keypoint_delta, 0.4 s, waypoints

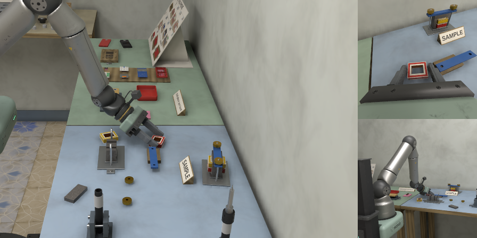R -29 728 1255, 80 57 -19, -23 0 -97, 59. Base. Camera 746, 3 46 89, 100 -6 0

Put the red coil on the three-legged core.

R500500500491499462509499540 B500500500
